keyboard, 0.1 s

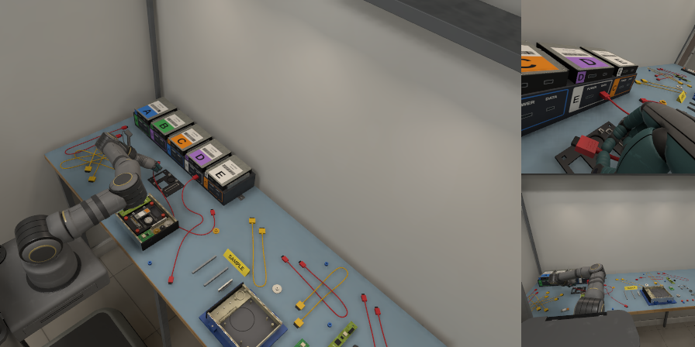R -285 1150 1103, 26 88 40, 90 -7 -42, 0, tips 15 31 91, 16 43 92, 6 38 53. Base. Camera 1203, 7 72 70, 99 -10 0

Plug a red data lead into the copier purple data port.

> d2 s2 B 0 3 0.0
